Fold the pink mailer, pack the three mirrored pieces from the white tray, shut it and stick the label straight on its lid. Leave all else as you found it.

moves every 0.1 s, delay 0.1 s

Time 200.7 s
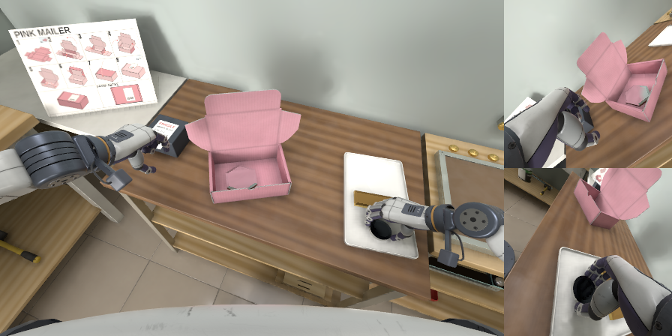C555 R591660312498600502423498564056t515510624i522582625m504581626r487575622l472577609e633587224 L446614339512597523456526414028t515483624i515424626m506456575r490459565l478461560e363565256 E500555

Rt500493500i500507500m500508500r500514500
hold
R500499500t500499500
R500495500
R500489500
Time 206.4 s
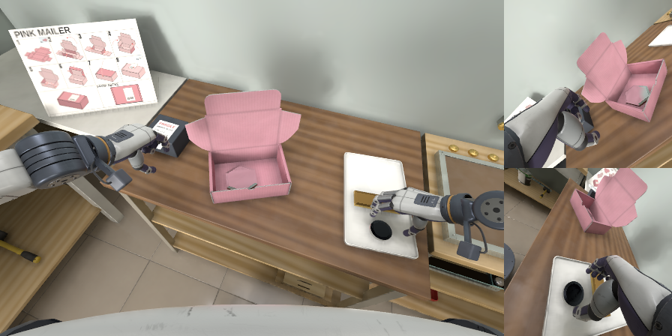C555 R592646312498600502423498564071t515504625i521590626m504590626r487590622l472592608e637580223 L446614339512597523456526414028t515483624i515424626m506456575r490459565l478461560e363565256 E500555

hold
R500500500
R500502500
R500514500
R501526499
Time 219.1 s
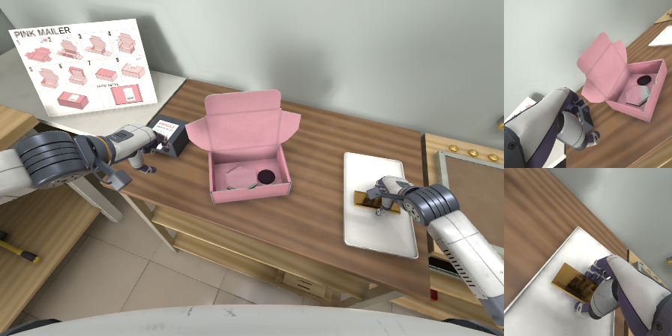C555 R596660334501600502523498597052t515512625i521579626m504579625r488580622l472581609e616612230 L446614339512597523456526414028t515483624i515424626m506456575r490459565l478461560e363565256 E500555

Rt500504500i500495500m500495500r500495500l500496500
Rt500499500i500495500m500499500r500494499l500496500
Rt500505500i500498500r500494499l500495500
Rt500513498i500495499m500498499
Rt501522496i500492498m500496499r500499500
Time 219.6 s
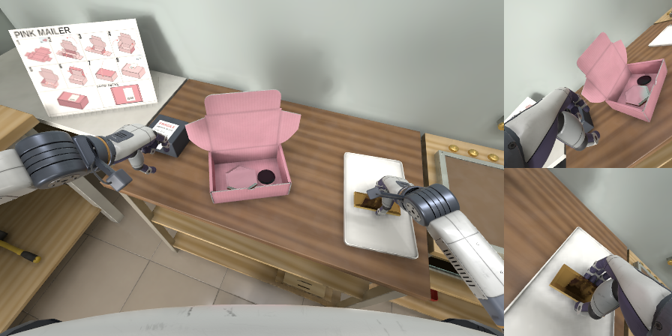C555 R596660334501600502523498597048t515512625i521575626m504576625r488573621l472574609e616612230 L446614339512597523456526414028t515483624i515424626m506456575r490459565l478461560e363565256 E500555

Rt501522496i500491498r500498500
Rt500522496i500488498m500493499l500497500
Ri499487498
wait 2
R500494500
R498486500
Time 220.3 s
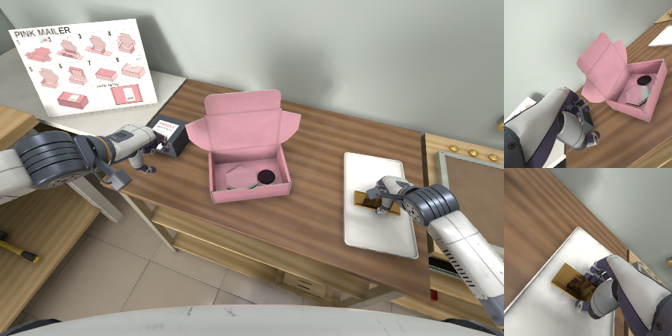C555 R596660334501600502523498597044t516515624i520575626m504575625r487574622l472571609e616612230 L446614339512597523456526414028t515483624i515424626m506456575r490459565l478461560e363565256 E500555

R491470504500498500500
R481458509500496500500
R467461516500493500500
R455472520500491500500
R449477523500490500500
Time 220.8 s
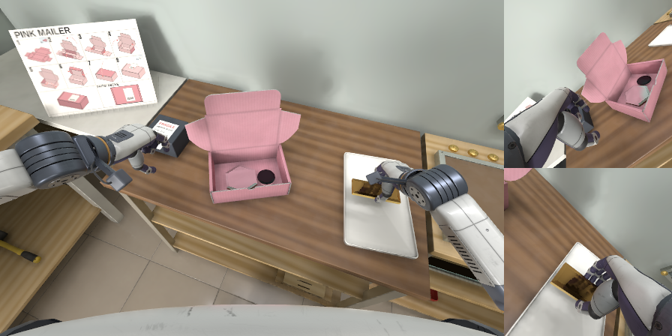C555 R588645338501600502518498598044t516515624i520575626m504575626r487574622l472571609e618611238 L445614339512597523456526414028t515483624i515424626m506456575r490459565l478461560e363565257 E500555

R448480523500490500500
R445484520500491501500
R444488516500493501500
R441493512500494500500t499521496i500487498
R440497508500495500500
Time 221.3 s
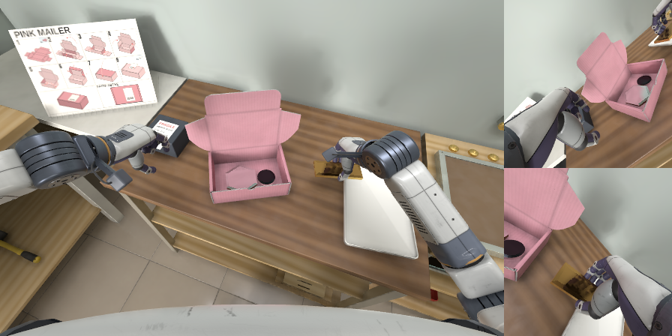C555 R559635348500600502501498600044t516515624i520575626m504575626r487574622l472571609e605618260 L445614339511597523456526414028t515483624i515424626m506456575r490459565l478461560e363565256 E500555

R439499506500496501500
R440500506500496501500
R441500505500496500500
R441500505500496500500
R440501505501496500500e459499522
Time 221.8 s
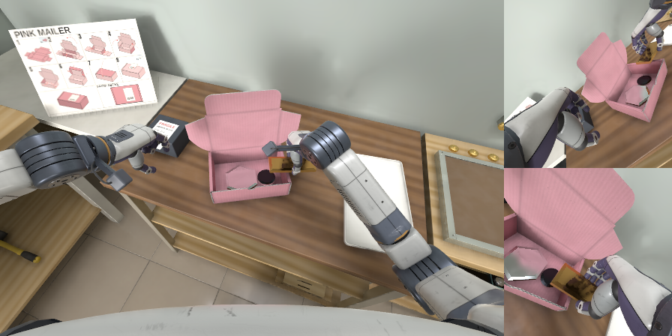C555 R527635352500600502493498600044t515515624i521575626m504575626r487574622l472571609e583623275 L446614339512597523456526414028t515483624i515424626m506456575r490459565l478461560e363565256 E500555

R440502505500496500500e468492526
R447510505500497501500e473492521
R456517504500497501500e474497511
R474513502e483500503
R491504501
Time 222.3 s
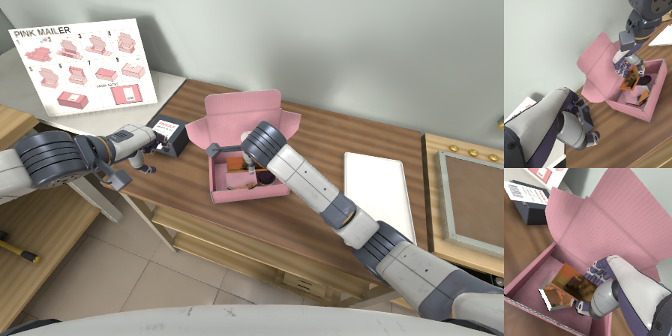C555 R498639355500600502487498599044t515515624i521575626m504575626r487574622l472571609e566621285 L446614339512597523456526414028t515483624i515424626m506456575r490459565l478461560e363565256 E500555

hold
hold
hold
hold
R500513500
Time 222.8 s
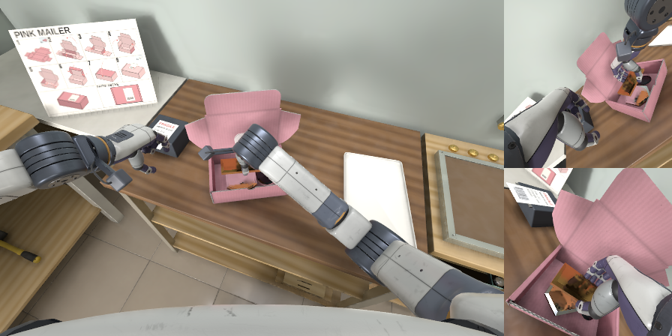C555 R495640355499600502486498599044t515515624i521575626m504575626r487574622l472571609e564621286 L445614339512597523456526414028t515483624i515424626m506456575r490459565l478461560e363565256 E500555

R500526499
R501533499
R501530500
R500522500
R500514500
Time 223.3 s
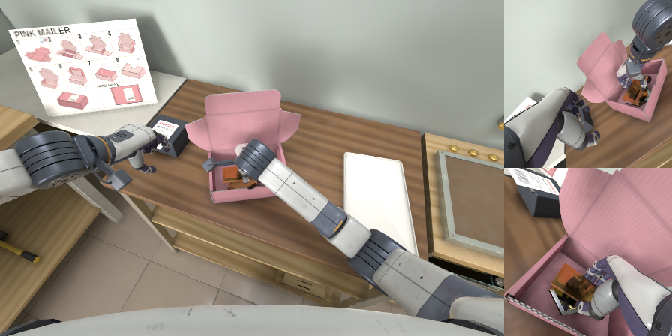C555 R496652355499600502486498599044t515515624i521575626m504575626r487574622l472571609e565624281 L445614339512597523456526414028t515483624i515424626m506456575r490459565l478461560e363565256 E500555

R500508500
R500504500
hold
hold
hold
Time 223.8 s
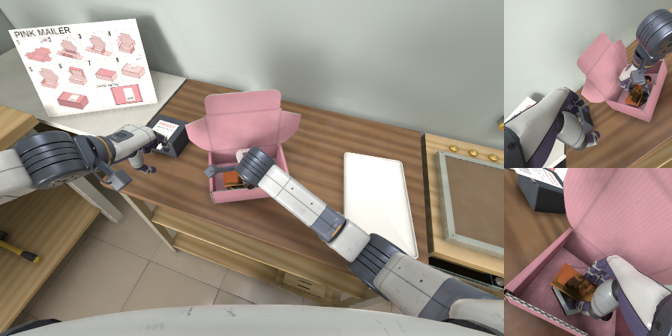C555 R496657355499600502486498599044t515515624i521575626m504575626r487574622l472571609e565624280 L446614339512597523456526414028t515483624i515424626m506456575r490459565l478461560e363565256 E500555

R500500500t500511499i500494499m500496499r500499500
Rt501500500i500499500m500499500r500499500
Rt500498500i500502500m500502500r500502500l500502500
Rt500496500i500504500m500505500r500505500l500505500
Rt499491500i500512500m500512500r500512500l500515500
Rt500489500i500513500m500512500r500514500l501516500
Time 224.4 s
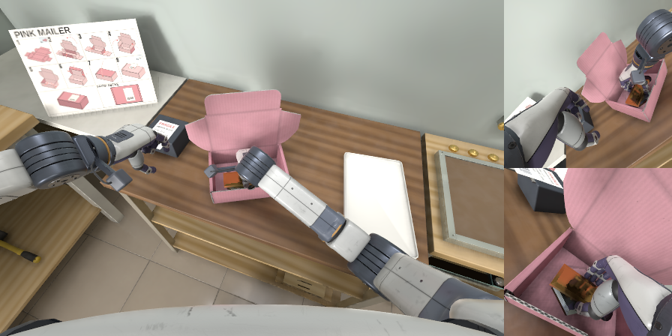C555 R496657355499600502486498599051t515512625i521578626m504579626r487577622l472574609e565624280 L446614339512597523456526414028t515483624i515424626m506456575r490459565l478461560e363565256 E500555

Rt500494500i500509500
Ri500503499
Rt500501500l500503499
Rt500501500
R500497499
R500492499m500499500
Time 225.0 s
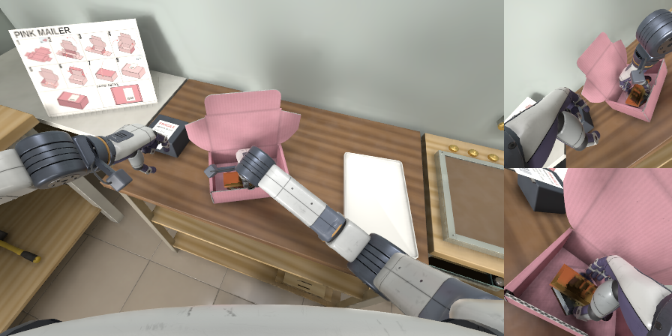C555 R496657355499600502486498599069t515504625i521589625m504589626r487589622l473590609e565624280 L446614339512597523456526414028t515483624i515424626m506456575r490459565l478461560e363565256 E500555

R500480499
R500466498e500493511
R500456496e499491514
R501451493e497491514
R507451486e506489516
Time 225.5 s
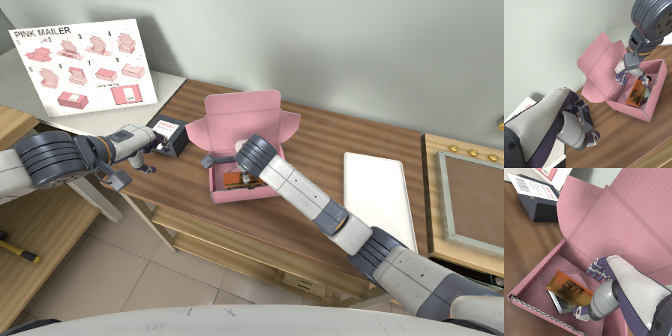C555 R496641353499600502486498599069t515505625i521589625m504588626r487589622l473590609e565621285 L445614339512597523456526414028t515483624i515424626m506456575r490459565l478461560e363565256 E500555

R518455478e525482520
R520468479e529482517
R512485489e516489509
hold
hold
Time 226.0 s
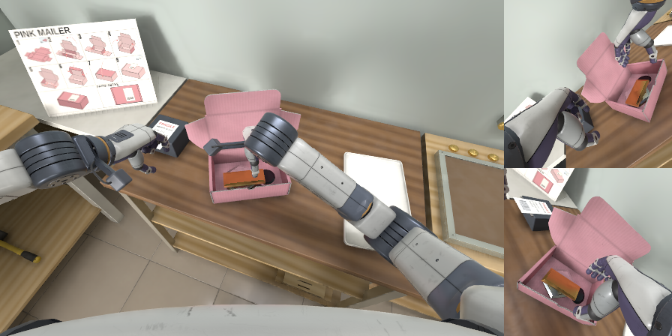C555 R502624346499600502486497599069t515505625i521589625m504588626r487589622l473590609e573615291 L445614339512597523456526414028t515483624i515424626m506456575r490459565l478461560e363565256 E500555

hold
hold
hold
Rt500499500i499502501m500495498r500498500
Rt500493500i498508501m501480490r500483496l501493502
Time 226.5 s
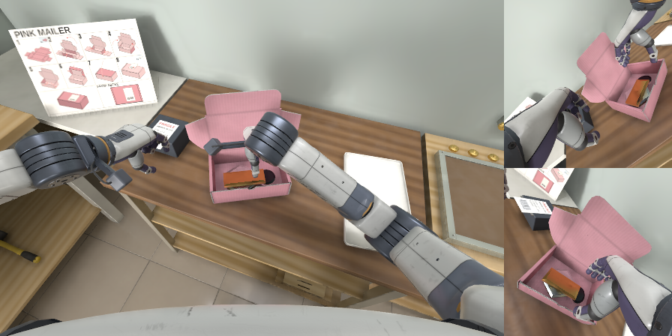C555 R502624346499600502486498599069t515505625i521589625m504588626r487589622l473590609e574615291 L445614339512597523456526414028t515483624i515424626m506456575r490459565l478461560e363565256 E500555

Rt500487500i496513500m502461470r501459479l504468498
Rt500485499i495513498m502463456r503454455l507449477
Rm502478461r503471451l505458453
Rm501493478r502490469l502483456
Rm500499492r500499490l499500474
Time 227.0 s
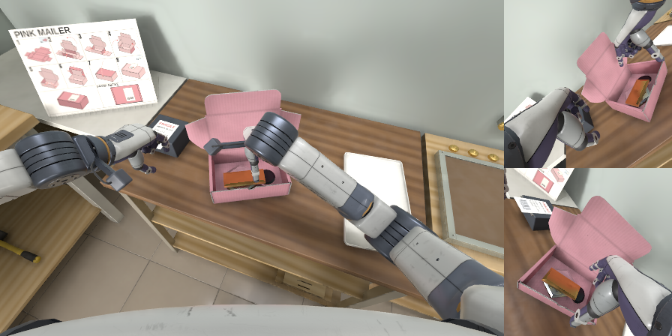C555 R502624346499600502486498599070t515489623i515605624m506545582r490540580l479539587e574615291 L446614339512597523456526414028t515483624i515424626m506456575r490459565l478461560e363565256 E500555

Ri500501500r500500498l500501493
Rt500510501i500495501m500500499r500501496l501500496 L501499501t500496500i500506500
R504502502501501501500t500516501i500488501 L506495504499498499500
R508503504501501503500t500515501i500488501 L512490507499497499500t500496500i500506500
R510504505501500504500t500512500i500491500r500500499 L515487509499496499500t500496500i500504500
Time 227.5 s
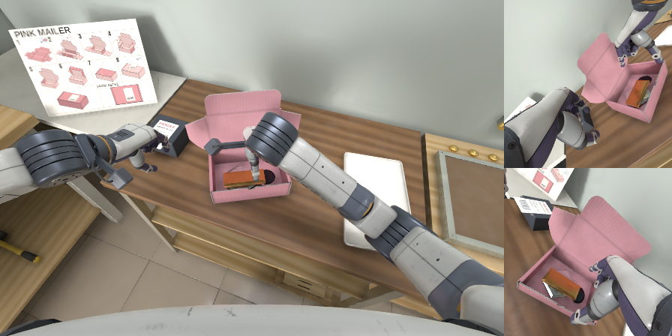C555 R503624346499600502487497599059t515497624i515599626m506544574r490540567l479539560e574616291 L447613340512597523457526414023t515480624i515428626m506456575r490459565l478461560e364566258 E500555

R509504505501500504500t500513500i500490500 L516487510499495499500
R509504505501501504500t500513500i500489500 L515488510500495499500t500497500
R508504505502501504500t500512500i500490500 L514488510500495499500t500495499i501508498m500500499l501500499
R508504504502500504500t500510500i500490500 L514488510499495498500t500498500i500501500l501500500
R509504504501500504500t500508500i500488500 L515489510499496498500t500495499i501506498m500500499l500499499
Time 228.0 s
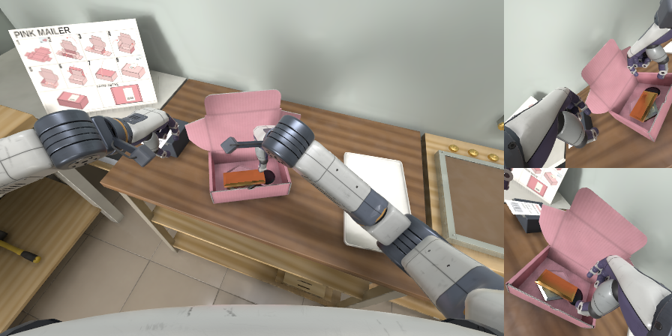C555 R507627349492600505488494599031t515517625i515581626m506544574r490540566l479539559e580617286 L454606345512597523465526410016t516475624i515433625m506456575r490459565l479461560e368571268 E500555

R510504505501500505500t500507500i500488500 L515489511499496499500t499501501i499496501m500500501l500499500
R509504505501500504500t501508498i501489498m500500499r500500499 L515488511499495499500m500500501
R509504505501501504500t500502500i500496500m501500500r500499500 L515488511499495499500l500500501
R509504505502501504500t501509498i501488497m500500499r500500499 L514488510499495499500t500501500
R509504504502500504500t502519494i503479493m500500497r500500497l500500498 L514488511499495499500
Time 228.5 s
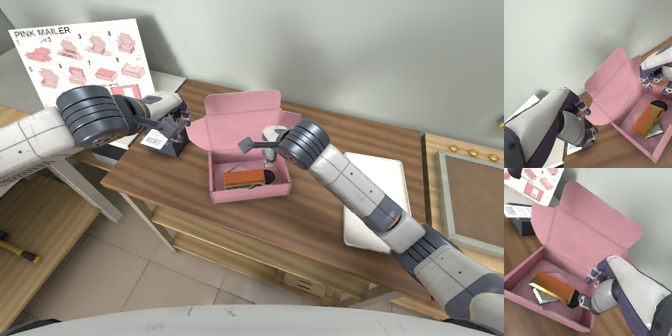C555 R512629351484598507489491599012t515528624i516566625m506544574r490540566l479539559e586618282 L462600350513597522473524407016t515475625i515432626m507456575r490459566l479460559e376575280 E500555

R509504504501500504500t500499500i500502500m500500501r500501500l500501500 L515488511499495499500
R509504505501500504500t499492502i498510503r500500501l500500501 L515488511499494498500
R509505505501501504500m500500502 L514489511499494498500e518498521
R509504505501501504500i499505501 L514490511499495499500e517496520
R508504505502500504500 L514489512498495499500
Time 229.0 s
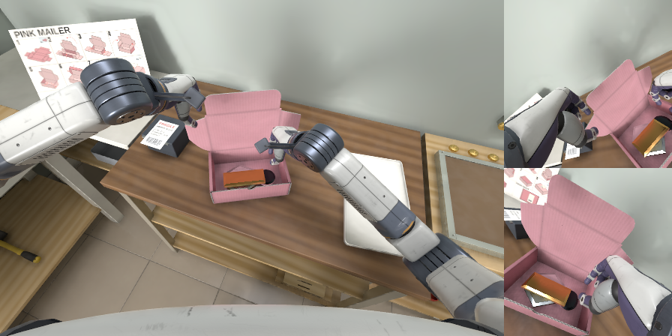C555 R516631354477597509490488599011t515528624i515565625m507544574r490540566l479539560e591619277 L470594356513597521484523404016t515475624i515432626m507456575r490459566l478461560e385576292 E500555

R509504505502500504500 L515489512498494498500
R510504504501501504500 L515490513499494498500
R509504504501501505500 L515492514499494498500
R509504505501500505500 L515492514498494499500
R509504505501500504500 L515494513498494499500
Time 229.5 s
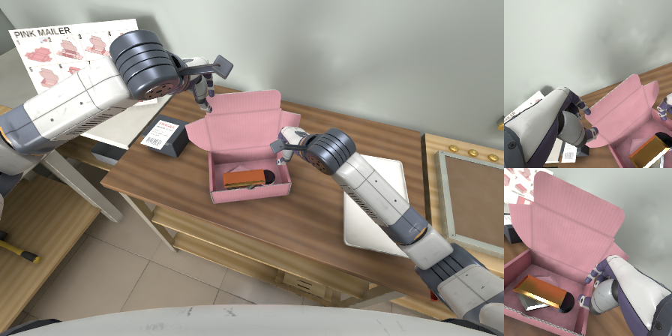C555 R521633357469594512492485599013t515526624i515566625m506544574r490540566l479539560e595619273 L478589363514597520495520402016t515475624i515432626m507456575r490459566l478461560e395575302 E500555

R509504505502501504500 L515495514498494498500
R509505505502501504500 L515498515498493498500
R508505505501500504500 L514499516499493498500
R508504505501500504500 L514502516499493498500
R508503504501500504500 L513504515498494499500
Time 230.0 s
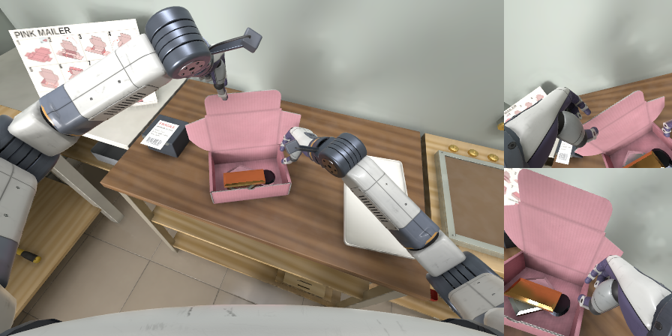C555 R525635359462592514494482598013t515526624i515566625m506544574r490540566l479539560e599619269 L486587371515597518507517402016t515475624i515432626m507456575r490459566l478461560e407574310 E500555

R506503502 L508503509
R502501501 L502500503500499500500
hold
hold
hold
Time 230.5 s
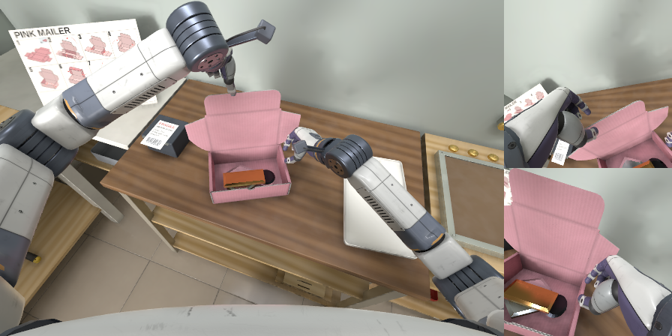C555 R527636361459590515495481598013t515526624i515566625m506544574r490540566l479539560e601618268 L490588375515597517513515402016t515475624i515432626m507456575r490459566l478461560e413574313 E500555

hold
R500507500 L501509500
R499512500500501500500 L500517500
R499513500 L500518499
R500511500 L500514500e496504497
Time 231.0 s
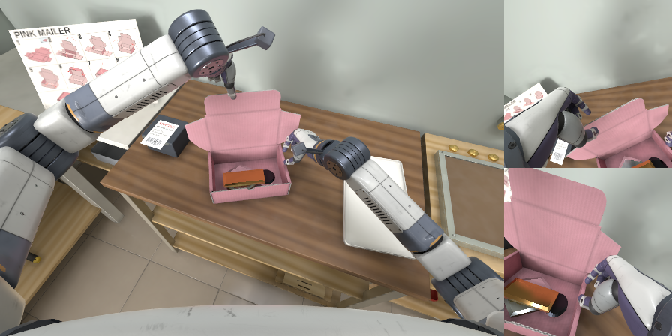C555 R527639361459590515495481598013t515526624i515566625m506544574r490540566l479539560e600619267 L490591375515597517513515402016t515475624i515432626m507456575r490459566l478461560e412576312 E500555

R500509500 L500511500
R500507500 L500508500
R499506500
R499508500
R499508500t499500500
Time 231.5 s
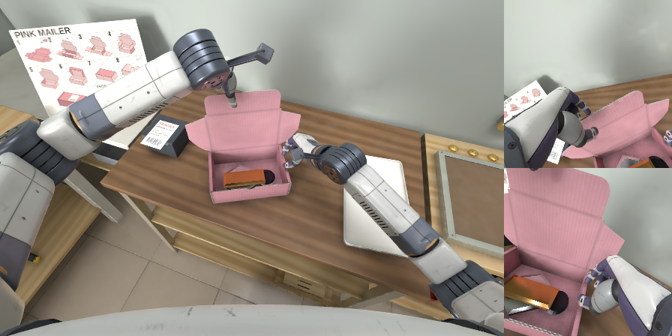C554 R527642361459590516496481598013t516527624i515566625m506544574r490540566l479539560e599620266 L490596375515597517513515402016t515475624i515432626m507456575r490459566l478461560e411578311 E500555

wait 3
Rt498498501
L499501502
hold
Rt498498501
Rt497498501
Rt497497501
hold
Lt500495500i500506500
hold
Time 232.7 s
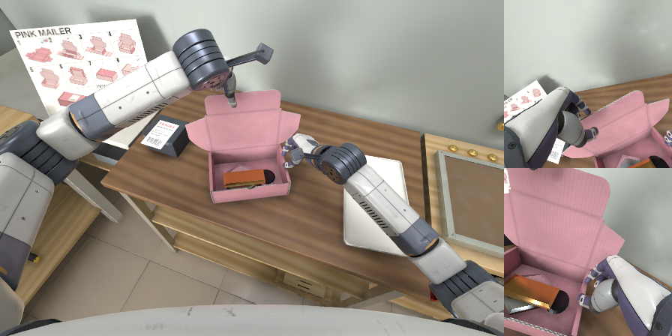C554 R527642361459590516496481598012t516528625i515566625m506544574r490540566l479539560e599620266 L489596375515597517513515402015t515474624i515432626m507456575r490459566l478461560e411578312 E500555

Rt497496500 Lt500495500i500507500
Lt500496500i501507500
Rt496496500 Lt500496500i501506500
Rt496496501 L500501502t500496500i501507500
Lt500496500i501507500
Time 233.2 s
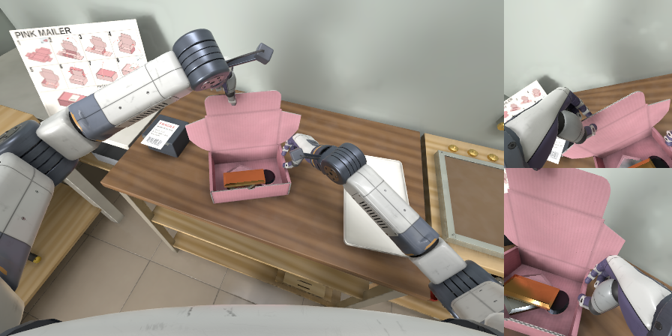C554 R527642361459590516496481598013t516527624i515566625m506544574r490540566l479539560e599620266 L489596375515597517513515402004t515468624i516442626m507456575r490459566l478461560e411578311 E500555

Lt500496500i501507499
Lt500495500
Lt500495500
Lt500493498i501507498m500500499
Lt502480491i504522490m500500497r500500498l501500498
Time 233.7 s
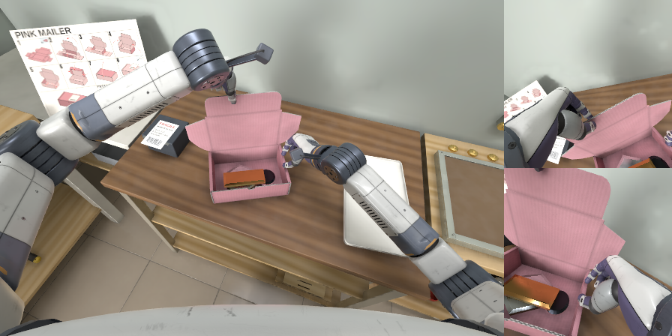C554 R527642361459590516496481598012t515527624i515566625m506544574r490540566l479539560e599620266 L489596375515597517513515402000t515463625i517448626m507456575r490459566l478461560e411578312 E500555

Lt504468483i507535480r500500497
Rt496495501 Lt505465480i508537476m500500497l501500497
L500501502t505464480m500500497r500500497l501500497
L500501501504500500500t505465481i508537476m500500497r500500497
L500501499511500501500m500500497l500500498
L501502497517500502500m500500497r500500497l500500498
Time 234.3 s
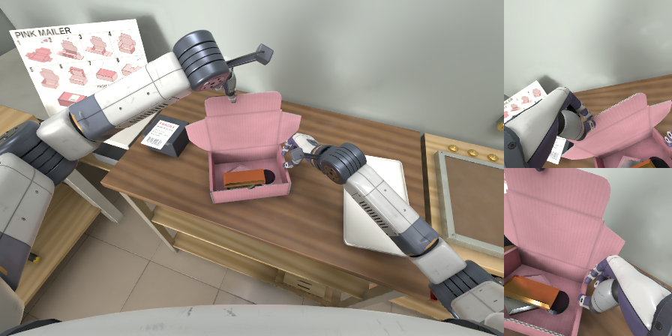C554 R527642361459590516496481598013t515527625i515566625m506544574r490540566l479539560e599620266 L489596375515597521513520403000t515461624i517450625m507456569r490460561l479461556e410579310 E500555

L501502497520500503500
L501504495523500503500m500500497r500499497l500499498
Rt496495500 L501506493527500504500e491516488
L501507491529500504500m500500497r500499498l500499498e493518487
L501510491528500504500e496520487
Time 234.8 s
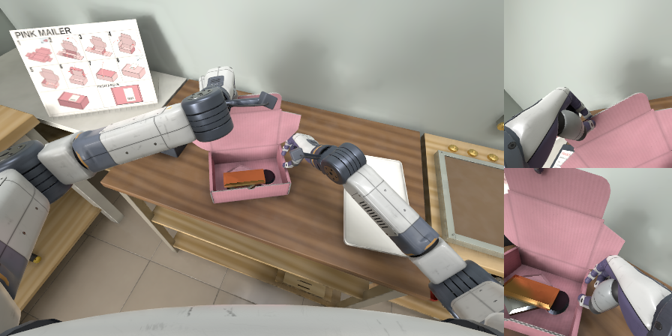C554 R527642361459590516496481598012t515527624i515566625m506544574r490540566l479539560e599620266 L490597373510583555511554417000t516461624i517449625m507456565r490459558l479460553e407585306 E500555

Re502499499 L501512492526500504500e498520487
L501514493524500503500t504467482m500499499r499499499l500499499e500518488
Rt496494501 L501516493522500503500
L501518492520500503500
L501520493517500503500
